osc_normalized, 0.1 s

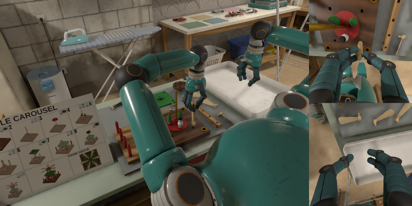R 355 -405 202, 12 -8 -99, 95 -29 14, 32, tips 0 -25 145, 12 24 146, -12 24 147. L 409 -130 154, 3 0 -100, -17 -99 -1, 7, tips 0 13 145, 12 -12 146, -12 -10 146. Base. Camera -108 403 671, 70 -45 -55, -58 -81 -8

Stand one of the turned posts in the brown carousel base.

[0.000, 0.000, 0.000, 0.000, 0.000, 0.000, 0.48, 0.000, 0.000, 0.000, 0.000, 0.000, 0.000, 0.000, 0.000, 0.000, -0.002, 0.002, -0.013, 0.004, -0.003, 0.000, 1.00, 0.000, 0.000, 0.000, 0.000, 0.000, 0.000, 0.000, 0.000, 0.000, 0.000, 0.000, 0.000]
